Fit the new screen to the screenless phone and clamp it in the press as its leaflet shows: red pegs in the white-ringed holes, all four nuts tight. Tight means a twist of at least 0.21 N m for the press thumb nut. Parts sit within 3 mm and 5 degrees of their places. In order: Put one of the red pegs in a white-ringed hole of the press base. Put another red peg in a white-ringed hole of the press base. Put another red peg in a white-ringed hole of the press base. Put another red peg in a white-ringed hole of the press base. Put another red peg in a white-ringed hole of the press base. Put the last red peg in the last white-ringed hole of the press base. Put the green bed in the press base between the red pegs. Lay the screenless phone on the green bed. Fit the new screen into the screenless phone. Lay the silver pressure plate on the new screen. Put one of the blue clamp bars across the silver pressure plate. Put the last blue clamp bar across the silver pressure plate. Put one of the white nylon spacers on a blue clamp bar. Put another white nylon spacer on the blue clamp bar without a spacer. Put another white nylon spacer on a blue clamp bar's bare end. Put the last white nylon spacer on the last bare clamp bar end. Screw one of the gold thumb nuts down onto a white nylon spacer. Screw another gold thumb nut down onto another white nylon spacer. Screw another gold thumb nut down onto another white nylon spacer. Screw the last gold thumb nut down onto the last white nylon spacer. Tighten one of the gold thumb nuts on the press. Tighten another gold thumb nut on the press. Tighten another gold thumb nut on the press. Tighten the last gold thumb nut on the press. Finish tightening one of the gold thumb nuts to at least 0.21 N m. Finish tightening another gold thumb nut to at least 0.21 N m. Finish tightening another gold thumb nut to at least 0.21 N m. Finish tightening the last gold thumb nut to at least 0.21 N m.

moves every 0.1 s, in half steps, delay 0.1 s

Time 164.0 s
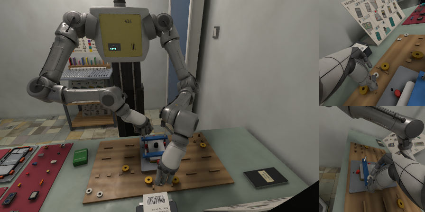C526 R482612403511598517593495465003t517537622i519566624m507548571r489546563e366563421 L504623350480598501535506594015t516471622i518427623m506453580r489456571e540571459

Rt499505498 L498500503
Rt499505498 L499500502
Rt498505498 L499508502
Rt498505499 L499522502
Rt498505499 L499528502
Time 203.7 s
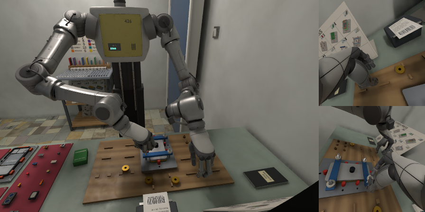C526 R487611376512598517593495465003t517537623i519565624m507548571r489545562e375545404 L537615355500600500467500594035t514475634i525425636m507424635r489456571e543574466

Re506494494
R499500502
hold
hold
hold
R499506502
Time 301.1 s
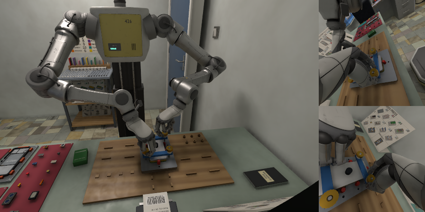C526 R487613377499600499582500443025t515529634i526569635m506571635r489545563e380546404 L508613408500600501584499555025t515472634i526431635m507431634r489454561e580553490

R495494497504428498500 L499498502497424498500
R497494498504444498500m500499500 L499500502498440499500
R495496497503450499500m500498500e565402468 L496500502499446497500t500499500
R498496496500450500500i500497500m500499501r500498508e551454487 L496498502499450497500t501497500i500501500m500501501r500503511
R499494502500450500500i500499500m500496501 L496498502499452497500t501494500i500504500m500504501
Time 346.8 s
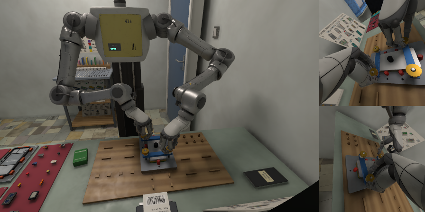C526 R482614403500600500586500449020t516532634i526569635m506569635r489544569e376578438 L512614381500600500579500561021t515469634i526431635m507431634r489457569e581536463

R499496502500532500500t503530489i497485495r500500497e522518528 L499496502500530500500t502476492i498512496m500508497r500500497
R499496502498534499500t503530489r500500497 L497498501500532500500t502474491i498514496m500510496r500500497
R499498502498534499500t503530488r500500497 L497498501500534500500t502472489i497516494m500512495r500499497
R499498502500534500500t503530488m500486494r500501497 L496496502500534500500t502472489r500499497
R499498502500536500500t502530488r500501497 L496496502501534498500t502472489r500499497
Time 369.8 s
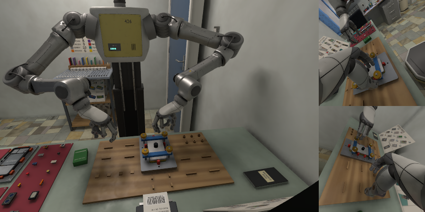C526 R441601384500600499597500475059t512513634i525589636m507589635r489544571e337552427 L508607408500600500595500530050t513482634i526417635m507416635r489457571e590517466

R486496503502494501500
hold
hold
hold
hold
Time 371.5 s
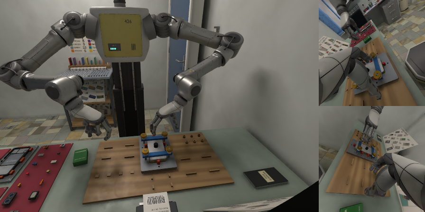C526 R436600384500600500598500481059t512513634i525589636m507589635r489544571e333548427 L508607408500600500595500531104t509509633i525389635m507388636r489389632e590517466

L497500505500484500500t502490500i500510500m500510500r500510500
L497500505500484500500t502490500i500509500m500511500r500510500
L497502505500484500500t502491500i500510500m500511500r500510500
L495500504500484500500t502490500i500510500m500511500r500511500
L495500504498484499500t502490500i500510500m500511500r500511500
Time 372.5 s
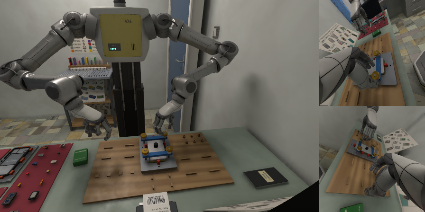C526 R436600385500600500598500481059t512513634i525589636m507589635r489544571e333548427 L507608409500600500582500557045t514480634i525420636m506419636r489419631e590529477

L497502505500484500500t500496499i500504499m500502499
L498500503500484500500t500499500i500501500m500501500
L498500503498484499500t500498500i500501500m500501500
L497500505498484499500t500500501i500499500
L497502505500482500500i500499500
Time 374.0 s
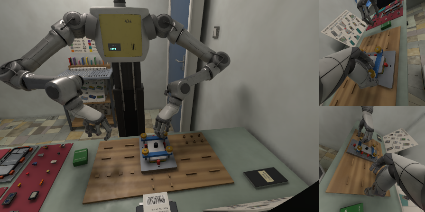C526 R436600384500600500598500481059t512513634i525589636m507589635r489544571e333548427 L506614410500600500565500576040t514477635i525421636m506422635r489420631e586543486

hold
Lt500498500i500501500
Lt501495500i500505500m500504500r500504500
Lt501493500i500506500m500505500r500505500
Lt501494500i500506500m500505500r500505500
Lt501494500i500506500m500505500r500505500
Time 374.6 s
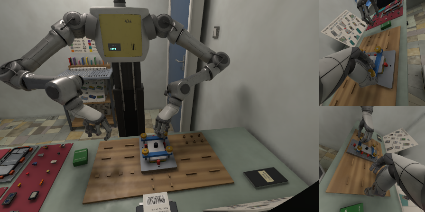C526 R436600384500600500598500481059t512513634i525589636m507589635r489544571e333548427 L506614410500600500565500576030t515472635i525426636m506426635r489425631e586543486

L501500503t501495500i500506500m500502500r500505500
L501500503500498500500t501495500i500506500m500500499r500505500
Lt500499500i500506500r500505500
Li500506500r500505500
Li500506499r500505500
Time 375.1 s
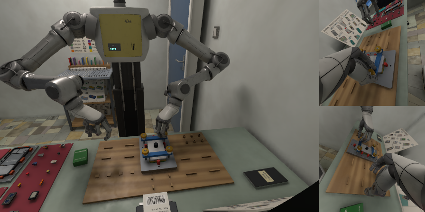C526 R436600385500600500598500481059t512513634i525589636m507589635r489544571e333548427 L506614410500600500565500576020t516467635i525435636m506426635r489432631e586544487

Li500506499m500500501r500505500
L499498502t501493498i499504499m500501500r500503500
Lt502483495i498508497m500504499r500502499
Lt503474491i498512495m500507498r500504498
Lt503472489i498514494m500508497r500505498
Lt503472488m500509496
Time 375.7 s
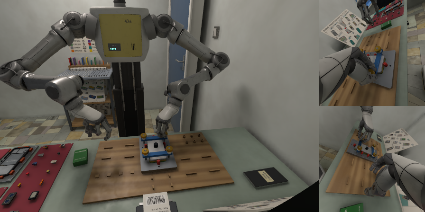C526 R436600385500600500598500481059t512513634i525589636m507589635r489544571e333548427 L506614410500600500565500576012t516463634i524443634m506426635r488435631e586544487

Lt502475489i498507497m500510496r501507497
L501498498498508499500t502476489i499503498m500511496r501508497
L501496498498520499500t501476489
L503496499500528500500t501476490
L503496499500532500500t501477490i499502499
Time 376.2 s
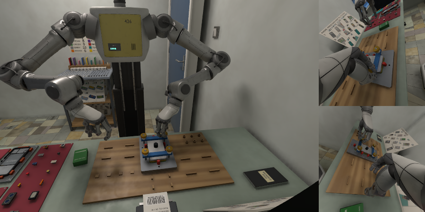C526 R436600385500600500598500481059t512513634i525589636m507589635r489544571e333548426 L506614411500600500570500572006t517459633i523449631m507426635r488435631e587542485

L501496498500532500500t501478491i499506497r501507497
L504496498500534500500t500479491m499510497
L504496498500534500500t500479491m499510496r501508497
L502496497500534500500t500481491r501507497
L503496495500532500500t502477490i499503499m501510497r501504499
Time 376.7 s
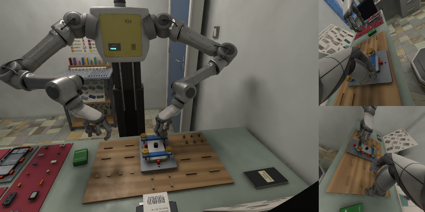C526 R436600385500600500598500481059t512513634i525589636m507589635r489544571e333548426 L507615411500600500587500549002t518457632i523452630m506426635r487435631e590529475

L503496495500528500500t502477490
L503494495500520500500t502477490i499506498
L504496493498510499500t502477490i499508497m499509498
L503496492t502477489i498509496
Lt502477489
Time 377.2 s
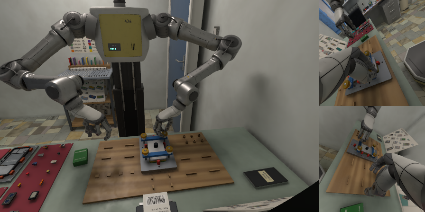C526 R436600385500600500598500481059t512513634i525589636m507589635r489544571e333548426 L507615412500600500595500531001t518455632i525448633m507428635r487433632e589521467

Lt502476489i497511495m500510497
Lt501481492i499507497m500508497r501504498
Lt499497498i500494501m500502499r501498499
Lt497515502i500481503m500496500r501496499
Lt497520502i501482502m500495500r501491500
Lt496522502i500483501m500495500r501491500
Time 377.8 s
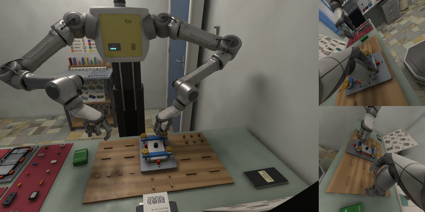C526 R436600385500600500598500481059t512513634i525589636m507589635r489544571e333548426 L507614412500600500595500531007t517458632i524441634m506427635r488431631e589521466

Lt498513500i500491500
R498498503 Lt500503500m500499500r500498500
Lt500498500
hold
hold
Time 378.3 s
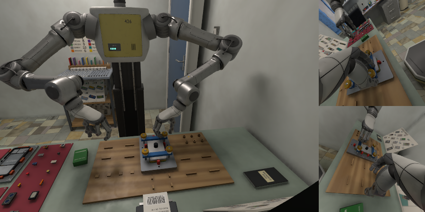C526 R436600384500600500598500481059t512513634i525589636m507589635r489544571e333548427 L507614410500600500595500530038t514477634i525424635m506423635r489422631e589520466

Lt500499500
hold
Lt500499500
L498498503500492500500t500497500i500501500r500501500
L496498502500476500500t501493499i500503500m500502500
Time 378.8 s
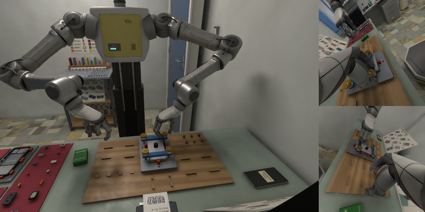C526 R436600384500600500598500481059t512513634i525589636m507589635r489544571e333548427 L507614410500600500595500530036t514475634i525424635m506423635r488423631e589520466

L496500502500466500500t500498500i500501500m500501500
L494500501500462500500t500502500m500501500
L494498501499462502500
L494498501497462501500i500499500
L496500500498462499500
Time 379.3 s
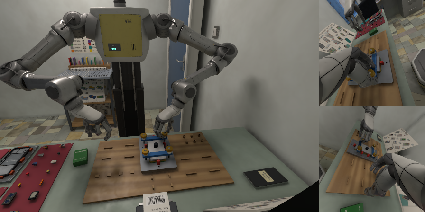C526 R436600385500600500598500481059t512513634i525589636m507589635r489544571e333548427 L506614410500600501583500556033t515474634i525425635m506424635r488424631e589532477

L496500500498462499500
L497498501498472499500
L496498502498486499500
hold
hold
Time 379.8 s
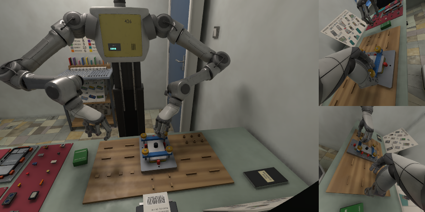C526 R436600385500600500598500481059t512513634i525589636m507589635r489544571e333548427 L506614410500600500565499576034t514474634i525424635m506424635r488424631e586543486

Lt501496500i500504500m500503500r500504500
Lt501495500i500505500m500505500r500505500
Li500505500r500505500
Lt501496500i500505500m500499500r500505500
Lt501496500i500505500m500499500r500505500
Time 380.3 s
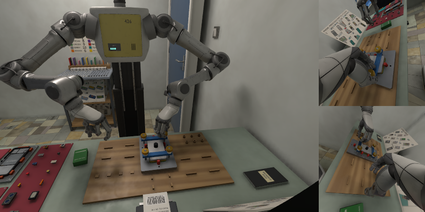C526 R436600384500600500598500481059t512513634i525589636m507589635r489544571e333548427 L506614410500600500565500576026t515470634i525429635m506427636r488429631e586544486

Li500505500r500505500
Lt501497500i500505500r500505500
Lt501496500i500505500r500505500
Lt500501500i500505500r500505500
Li500505500r500500499
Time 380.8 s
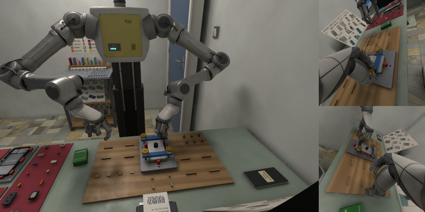C526 R436600384500600500598500481059t512513634i525589636m507589635r489544571e333548427 L506614410500600500565500576019t516466634i525437636m506425636r488435632e586544486

Li500506500r500499499
Li500506500
Lt501492498i499504498m500503499r500501500
Lt502483495i498508496m500506498
Lt501485496
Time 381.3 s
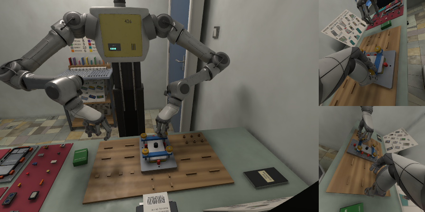C526 R436600384500600500598500481059t512513634i525589636m507589635r489544571e333548427 L506614410500600500565500576015t516465634i525444635m506426635r488435631e586544486

Lt501485495i499507497m500506498r500504499
L504498498t501483495i499507497m500508498r501505498
L506498494t501481493i498507497m500509497
L509498494t501478492i498508497r501505498
L511498490t502475490i498509496m499510497
L512498489498506499500t502474489i498510495m499511496r500506498
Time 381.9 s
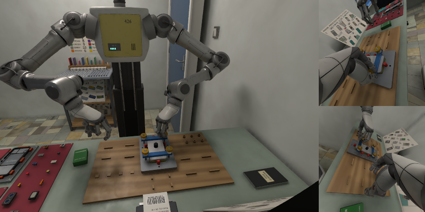C526 R436600385500600500598500481059t512513634i525589636m507589635r489544571e333548427 L506614410500600500565500576009t517462633i524447634m507427635r489435631e586543486

L514498490498518499500t502474489i498508495
L511498490498528499500t503473489i498508496m500510497r500504499e515450458
L510498488498532499500t503474489
L509498487500532500500t502475489i499503499
L509498487500534500500t502475489
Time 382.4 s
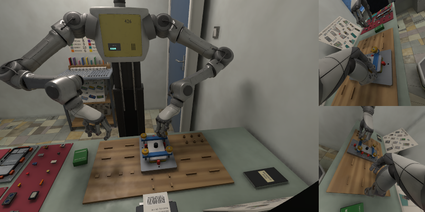C526 R436600385500600500598500481059t512513634i525589636m507589635r489544571e333548426 L507614411500600500577500563005t517461633i524454631m507426635r488436631e589535480

L506498487498534499500t503474489
L506496487498534499500t502475489r500504499
L504496486500532500500t502475489i498505497
L504496486500528500500t502475489r501503499
L502496485498520499500t502475489r501503499
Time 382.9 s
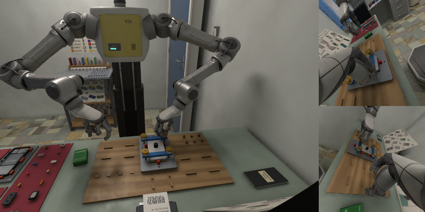C526 R436600385500600500598500481059t512513634i525589636m507589635r489544571e333548426 L508614411500600501592500538006t517460633i524451632m506426636r488438631e590522468

Lt502476490
Lt502477490
L501496484t502477490
Lt502478491m500511496
L500496486t501489496i499503498m500505498r501501500
L498496489t500501500i500499500m500501500r500499500
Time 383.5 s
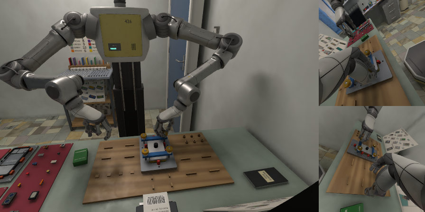C526 R436600385500600500598500481059t512513634i525589636m507589635r489544571e333548426 L508614411500600501595500531005t517459632i523451632m507425636r487438631e589518464

L497496493m500499500
L495496497i500499500r500499500
L497496498t500500499i500499500m500499500r500498500
L497496498i500498501m500498500r500497500
Lt499505500i501492501m500495500r501494500
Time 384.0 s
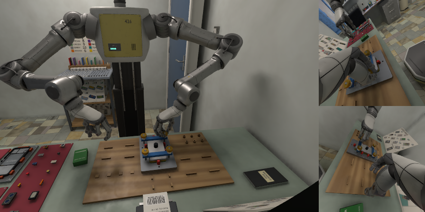C526 R436600384500600500598500481059t512513634i525589636m507589635r489544571e333548426 L508614411500600500595500531009t517462633i523449631m507423636r487437631e589519465

Lt498512501i501485502m500493499r501487500
Lt497517501i501469503m500491499r502488500
Lt498512501i501468503m500495499r502487500
Lt499505501i500477501m500499500r501494501
L498496503i500497501m500502500r500498501
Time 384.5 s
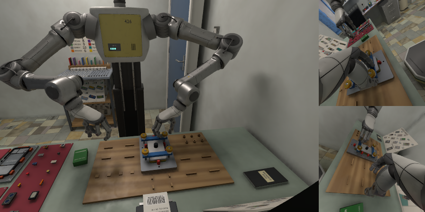C526 R436600384500600500598500481059t512513634i525589636m507589635r489544571e333548427 L507614410500600500595500530046t514478634i524418634m507414635r489421631e589519464

L500484504500498500500i500506501m500503500
L501470503500494500500m500503500
L501468491500488500500m500503500
L500474474500482500500m500503500
L504482453500476500500m500503500
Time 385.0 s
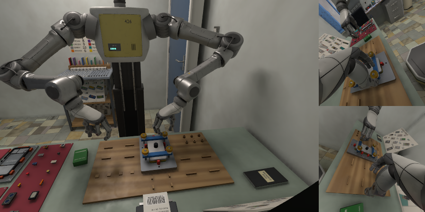C526 R436600385500600500598500481059t512513634i525589636m507589635r489544571e333548427 L508609409500600500593500536042t514477634i524421635m507418635r489421632e590517466

L506492435500470500500
L507498426500466500500m500502500
L509500423498464499500
L507500429498466499500
L506502442498470499500
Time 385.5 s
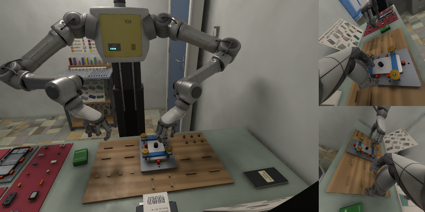C526 R436600384500600500598500481059t512513634i525589636m507589635r489544571e333548427 L510608390500600501579499561040t514477634i525421635m507421635r489421632e587524464

L504512460498478499500
L502526482497484501500t500499500r500501500
L500530496497488501500t500498500i500501500r500502500
L500524500t500494499i500503500m500502500
L499514502t500499500i500502500
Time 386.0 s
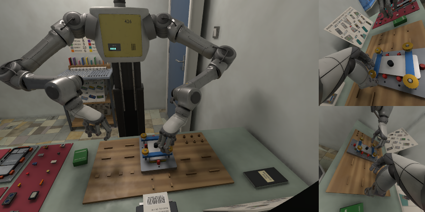C526 R436600384500600500598500481059t512513634i525589636m507589635r489544571e333548427 L511613383500600501568500574039t514476634i524422635m507421635r489422632e583533463

L498506503t500497500i500502500m500501500
Lt500502500i501500500m500501500
Lt500501500
Lt500501500r500501500
Lt501496500i500504500m500503500r500505500
Li499505500m500505500r500506500
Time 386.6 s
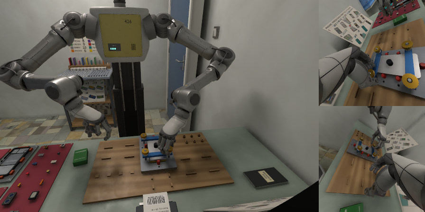C526 R436600384500600500598500481059t512513634i525589636m507589635r489544571e333548427 L510614383500600500568500574035t514475634i525423635m507424635r489423632e582535464

L502500501t501496500i499505500r500506500
L504500498t501496500i500505500m500505500r500506500
L508500495i500505500m499500500r500506500
L508498495t501497500i500505500m500499500r500506500
L507498497501508498500t500501500i500505500r500506500
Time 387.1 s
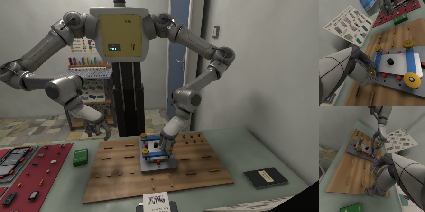C526 R436600384500600500598500481059t512513634i525589636m507589635r489544571e333548427 L512615382500600500568500574024t515469634i525432636m506427636r489433632e582534463

L503498499500518500500t500495499i499504499m500504499r500502500
L502498501500526500500t501483495i498510496m500507498
L502498501500532500500t503472490i498516494m499510497
L502498501500534500500t503471489i498518493
L503496499500534500500t503472489i498519493m500510497e487442446
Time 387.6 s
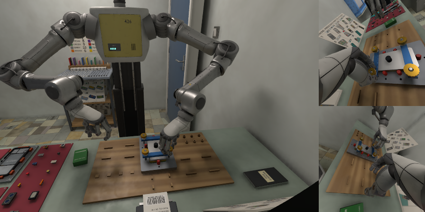C526 R436600384500600500598500481059t512513634i525589636m507589635r489544571e333548427 L512615382500600500581500558020t516466633i525433635m506428635r489436632e583526457

L502496497501532498500t502473489m500511496
L502496497499532497500t502474490i497517494
L500496496498532499500t502474490
L499496497500528500500t502474490e483496475
L499496497500520500500t502474490
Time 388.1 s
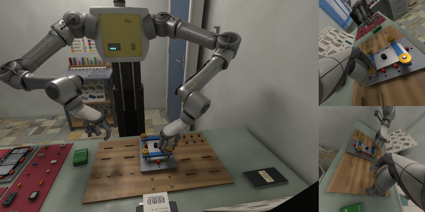C526 R436600385500600500598500481059t512513634i525589636m507589635r489544571e333548427 L512615382500600500594500533018t516465633i526434635m506428635r489436632e580517448

Lt502474490
Lt502474490m501511496
Lt502474490
Lt502475491i497516494
L498496499t501488496i498508497m500505498
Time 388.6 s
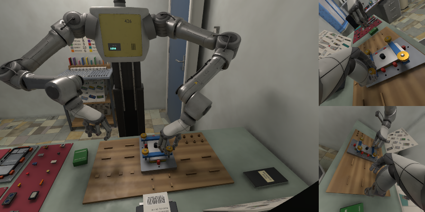C526 R436600385500600500598500481059t512513634i525589636m507589635r489544571e333548427 L512615382500600500596500527018t516465633i526434635m506428635r489436632e579517447

L499496502t500500499i499500500m499500500
L498496503500494500500t500501500i500499500m499499500r500499500
L497498505500482500500
L496498507500472500500i500499500m500499500r500498500
L494498510500466500500t500501500i500498500m500499500r500498500
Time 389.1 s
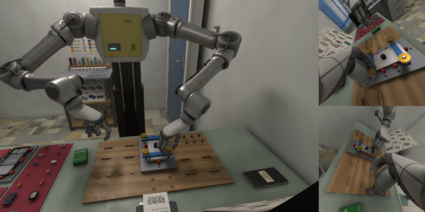C526 R436600384500600500598500481059t512513634i525589636m507589635r489544571e333548427 L512615382500600500594500535022t516468634i526433635m505426636r489435632e580516447

L492498509500464500500t500503500i500496500m500496500r500496500
L491498506498462499500
L493498503497464501500i500497500m500498500r500497500
L496500502497466501500t500502500i499497500m501501500r500495500
L497500501499472502500m501503499r500495500
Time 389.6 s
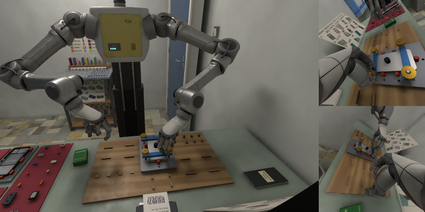C526 R436600385500600500598500481059t512513634i525589636m507589635r489544571e333548427 L511614383500600501577499564029t515471634i526428635m505422636r489431632e583524456

L497500501500478500500
L497500501498488499500t500501501m500502500
L499500502498494499500
L499498502m500501500
Lt500499500r500501500
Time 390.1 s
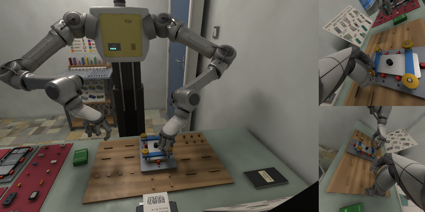C526 R436600384500600500598500481059t512513634i525589636m507589635r489544571e333548427 L511615383500600500567500574031t515472634i525426635m506425636r489426632e583532462

Lt501496500i500504500m500504500r500505500
Lt501494500i500505500m500505500r500506500
Li500505500m501500500r500506500
Lt501495500i499505500m500499499r500506500
Lt500500499i500505500r500506500
Lt500501500i500505500r500506499
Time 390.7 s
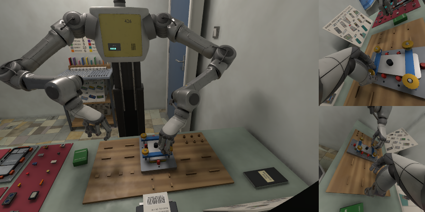C526 R436600384500600500598500481059t512513634i525589636m507589635r489544571e333548427 L510614383500600500567500574022t516467635i525432635m507426636r489433632e583532462

Li500505500r500501499
Li500505500
Li500506500
Lt500497499i500502499
Lt502485496i498507497m500504499r500502500
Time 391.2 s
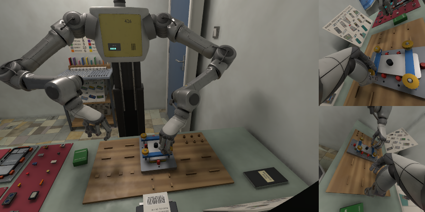C526 R436600384500600500598500481059t512513634i525589636m507589635r489544571e333548427 L510615383500600500567500574020t515469635i525439636m506426635r489436631e583532462

Lt503474491i497512494m500507498r500503499
Lt503469488i497516493m500510497r500505498
Lt502475490i498511495m500509497r500506498
L502498497t502475490m500511497r501507497
L506498494t501477490i498507496
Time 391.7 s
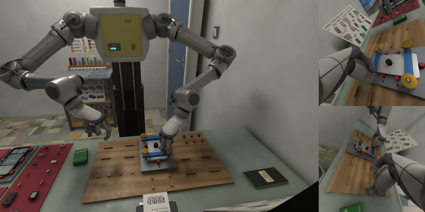C526 R436600385500600500598500481059t512513634i525589636m507589635r489544571e333548427 L510615383500600500567500574007t517460633i524449632m506426635r488435632e583532462

L508496491t501476490
L512498489t501476490
L513498487498508499500t501476490
L512498489498518499500t503474489m499509497r500504499
L512498489498526499500t503474489e498442454
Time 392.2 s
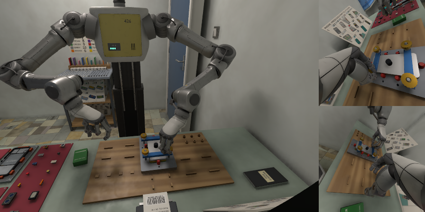C526 R436600385500600500598500481059t512513634i525589636m507589635r489544571e333548427 L510615383500600501569500572007t517461633i523449631m507427635r488435631e583531461

L511498486500532500500t502475489e495428445
L511496486500534500500t502476489i500505498e487430439
L510496485498532499500t502476489e481432440
L508496484498532499500t502476490e475434439
L508496484498534499500t502477490e475456451
